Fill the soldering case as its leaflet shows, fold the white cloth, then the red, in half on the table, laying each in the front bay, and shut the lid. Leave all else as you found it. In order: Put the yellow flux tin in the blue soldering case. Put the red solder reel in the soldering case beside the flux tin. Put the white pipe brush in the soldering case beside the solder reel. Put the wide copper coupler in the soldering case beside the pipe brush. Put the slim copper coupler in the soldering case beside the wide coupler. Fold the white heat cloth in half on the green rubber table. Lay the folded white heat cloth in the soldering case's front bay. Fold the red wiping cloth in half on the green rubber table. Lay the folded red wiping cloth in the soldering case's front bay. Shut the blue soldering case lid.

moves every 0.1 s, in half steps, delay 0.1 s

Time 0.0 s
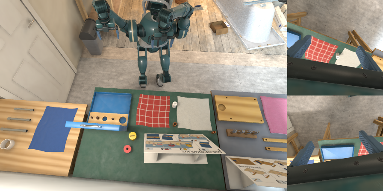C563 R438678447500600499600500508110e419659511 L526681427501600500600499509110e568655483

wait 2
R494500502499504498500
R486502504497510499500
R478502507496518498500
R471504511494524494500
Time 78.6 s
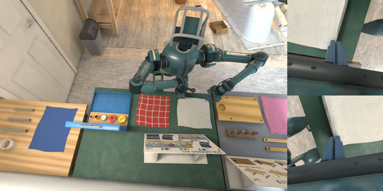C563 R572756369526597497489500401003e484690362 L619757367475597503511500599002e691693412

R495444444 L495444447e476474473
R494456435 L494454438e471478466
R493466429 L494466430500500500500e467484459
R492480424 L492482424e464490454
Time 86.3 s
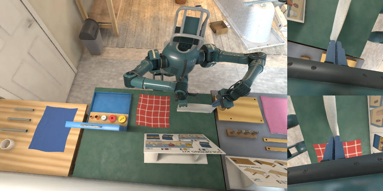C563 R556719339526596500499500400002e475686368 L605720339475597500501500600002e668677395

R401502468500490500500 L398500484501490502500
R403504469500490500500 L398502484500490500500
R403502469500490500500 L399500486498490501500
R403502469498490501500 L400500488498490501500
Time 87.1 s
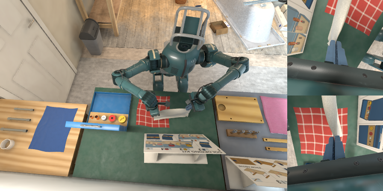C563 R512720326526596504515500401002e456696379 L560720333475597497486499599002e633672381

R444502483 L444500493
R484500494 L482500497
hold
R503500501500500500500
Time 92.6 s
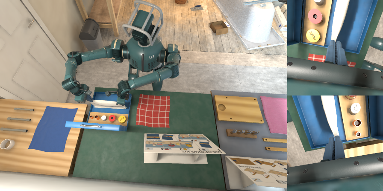C563 R406731350526597498491500400002e375701420 L456731348474597502509500600002e539680377

R502556525 L501556523
R504550540 L503550538
R504546544502500499500 L504546544
R506544546 L503544546e507492503
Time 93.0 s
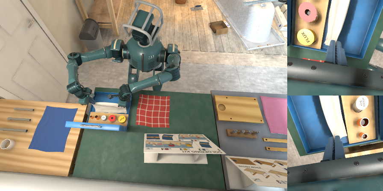C563 R406743355525597497491499400002e370707428 L456744353474597502508500600002e542681376

R506544546 L501544547
R504546547 L501544547
R503546546 L503546543
R503542538 L503542538
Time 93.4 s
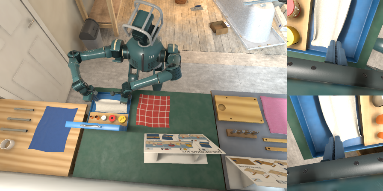C563 R407753365525597498491500400002e367711437 L457754363474597502508500600002e542680376

R504540533 L503540534
R503538531 L500540531
R503534527 L501536528
R501520516499500498500 L501522516
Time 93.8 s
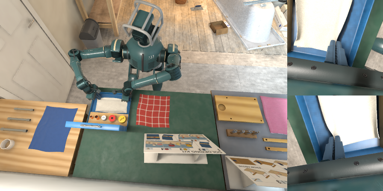C563 R408762373525597498491500400002e365714443 L457763371474597502508500600002e541680376

R502508506
L500500500
hold
hold
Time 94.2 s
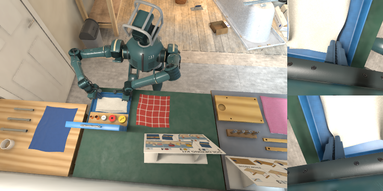C563 R408763374526597498491500400002e365715444 L457764372474597502508500600002e541680376

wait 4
R501500497500500500515 L500500500500500500515
R500500500
R501500513 L501500513
R502494525 L502492525
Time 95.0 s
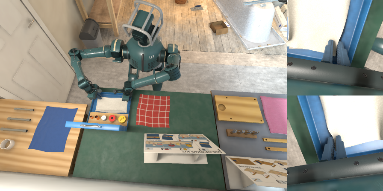C563 R409763374526597498491500400016e365715445 L458764372474597502508500600017e541680377

R502464518 L500464519
R500434500e501480494 L501434502e514472515
R498418482 L501416483e517474513
R500414469501500502513 L504412469500500500513e520482509
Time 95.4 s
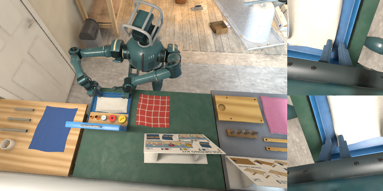C563 R409753376526596497491500400017e365712445 L458754375474597502508500600017e543675379

R519420462 L523420462e535486506
R544432461 L548432460e550488504
R572458468 L576458466e573490503
R590482478 L594482476e588496504
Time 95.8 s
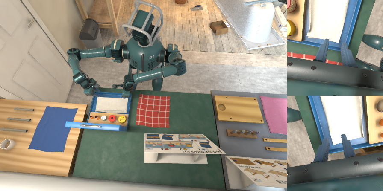C563 R415737368526597498491500400030e369704432 L465738366474596502508500600030e555672380

R596494484 L601494481e595502508
R597498486 L603496483e594506514
R597498486500498500500 L604498481e592510518
R597496486 L604498481
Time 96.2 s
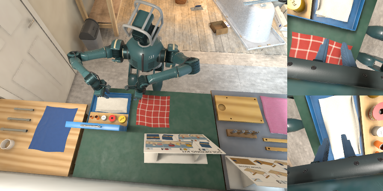C563 R437736364526597498491500400030e376699419 L487736362473596502508500600030e576673383

R597496486 L604498481
R596498484 L603496483
R598498483e559476444 L604496481501498497500e576522535
R596498484e564476448 L604498481e571522538
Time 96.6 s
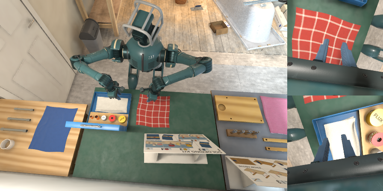C563 R459735361525597498492500400030e388695406 L510735358473596502508500600030e595678390

R596496484e568480450 L603496483e570528539
R596496484499498498500e572482452 L603496483e563532540
R596496484 L604496481e558534539
R590496486 L596496484e550532537
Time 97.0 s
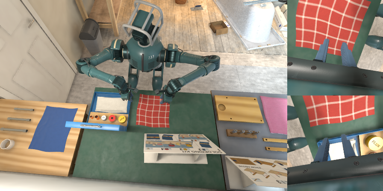C563 R480734357526597499493500400030e404690395 L533734354474596502507500600030e610686399

R556498491 L559498489
R517500497 L518500495
R499500498
hold
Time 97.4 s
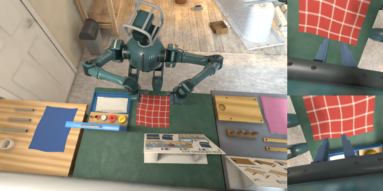C563 R490734355526597498493500400030e411690392 L543734352474596502507500600030e613688401

hold
hold
R504526528 L498528527
R511552555500502500500 L498554556500502500500
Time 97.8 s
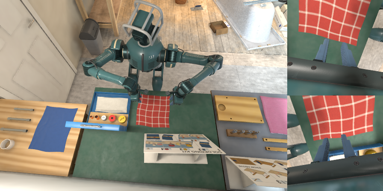C563 R490734356526596498493500400030e410690392 L543734352474597502507500600030e614689402

R512562564501504502500 L498564568
R512562564 L497564566500504500500
R512562564500504500500 L497564566e526528526
R511562562 L497564563500502500500
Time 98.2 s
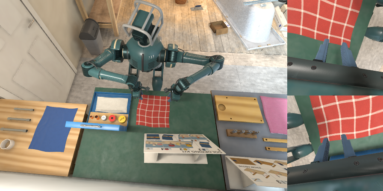C563 R494748370525597498491500400030e407693392 L543749367474597503510500600030e621697408

R509558549500502500500 L499560550500502500500e519538514
R506556532 L500558533500502500500e510538505
R502548515 L501548516
R500536504 L499536506
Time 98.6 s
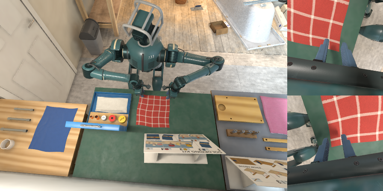C563 R495761379525597497489500401030e408697391 L542762377474597503511500599030e624704410

R501526502 L500526500
R500518500 L500520500
R498510501
L501506502
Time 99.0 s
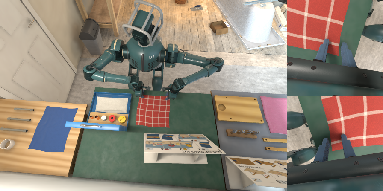C563 R496766379526597497489500401030e408698390 L542767377474597502511501599030e624705409

hold
hold
R500504500503500501469 L500506500502500499470
hold
hold
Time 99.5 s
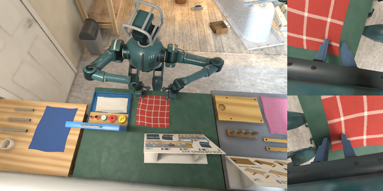C563 R496766379526597497489500401026e408699390 L542767377474597502511501599024e624705409

hold
hold
hold
L502506506
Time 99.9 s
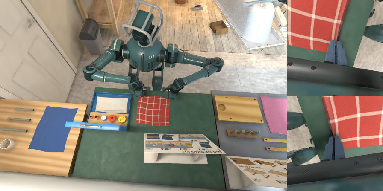C563 R496766379526597497489500401002e408699390 L542766377474597501511501599002e624705409

hold
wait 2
R498480497 L500480500
R499456487 L499456491
R497440473 L497440473
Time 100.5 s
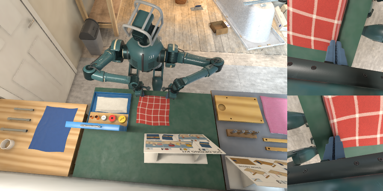C563 R495761378526597498489500401002e408697391 L542762376474597503511500599002e623703409

R495440463 L496438464
R496440453 L496440456
R496444446e508478505 L495444447
R495454437 L493454436
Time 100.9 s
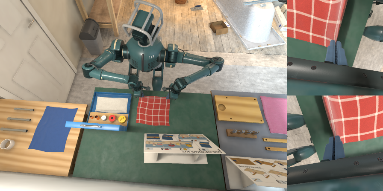C563 R494748368526597498489501401002e409693392 L541749366475597503511500599002e619697405

R495466428 L491466430
R493480422497500499500 L492480424
R493490426 L493490429e466482465
R496496456 L496496456
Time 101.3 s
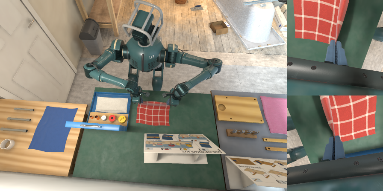C563 R493743352526597498489500401002e413693390 L539744350475597503511500599002e612693396

L499500484498500501500
R500500500
hold
L500500500
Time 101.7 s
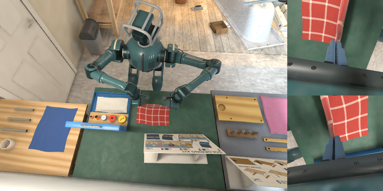C563 R492742350526597497489500401002e413694389 L539744348474597502511500599002e611692396

hold
hold
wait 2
R499520477 L498518478
R496538453 L494538454
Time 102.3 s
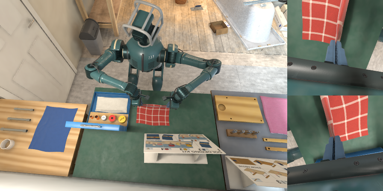C563 R492744348526597497489500401002e414695389 L539745347474597502511501599002e610693395

R494546442 L493548443
R494542445 L493544448500500500500
R495540451 L494540454
R496540456 L496540456
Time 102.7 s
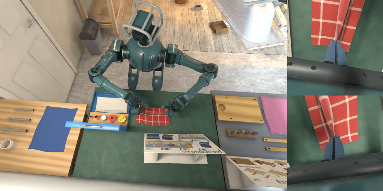C563 R491754337526597498489500401002e418701385 L537755335474597503511500599002e604696387

R497540457 L497540457
R495538458 L496538460e474512474
R496532464 L496532464e473506477
R498526471500502500513 L496526472500500500513
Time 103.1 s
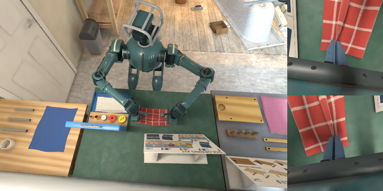C563 R490762328526597498489500401002e423707383 L536763326474597503511500599002e599698382

R499516484 L499516484
hold
R500498500
hold
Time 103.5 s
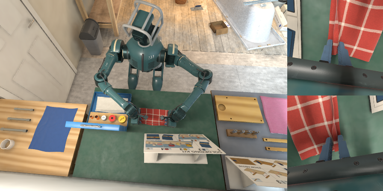C563 R489764326525597498489501401015e424708382 L536765324474597503511500599015e597700380

hold
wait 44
R501500497 L499500498
R499502487 L498502485
R497504473 L497504473
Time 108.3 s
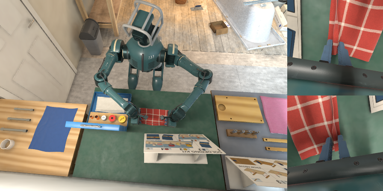C563 R489764325525597497488500401015e425709382 L536765324474597503511500599015e596700380

R497504466 L497504469
R498496471500500500515 L496496472500500500515
R497464488 L499464487
R498434511 L504434510
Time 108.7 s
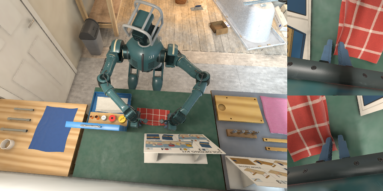C563 R489763319525597498488501401024e430709381 L535764317474597504511499599023e592700377

R496430545 L513428539
R494444577 L520442565
R492454592e429454530 L525454577
R491458598e435458532 L525458581500500500500e557482556
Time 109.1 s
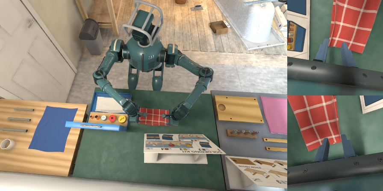C563 R488749331526597497488500401030e418699386 L539750327474597503511500599030e602694386

R491462598 L526460583e554486558
R492466592 L524464579
R496478557 L514478548
R498492520 L505492516
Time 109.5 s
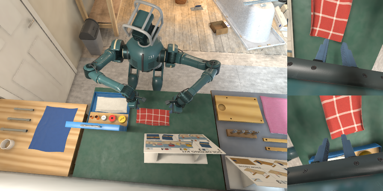C563 R487741350526597496489499401030e408693392 L544742344474597502511501599030e612693396

hold
L500502500
R503506501500498500500 L497508502
R510540496500494500500 L487542506500496500500
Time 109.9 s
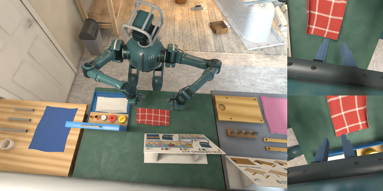C563 R486741351526597497489500401030e408694392 L544742345474597503511500599030e612693396

R516576492500492500500 L476576511500492500500
R519586493502492499500 L476586511500490500500
R514578496500492500500 L479578508500492500500e494512487
R505560497 L489560505
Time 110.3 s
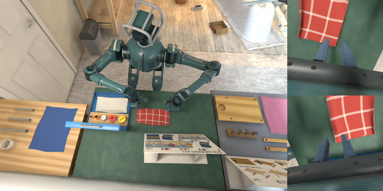C563 R490756350526597499494501400030e411702388 L540757347474597502505500600030e611697394

R502544499 L497546502
R500532500 L500532500
R500522500 L500522500
L500510500
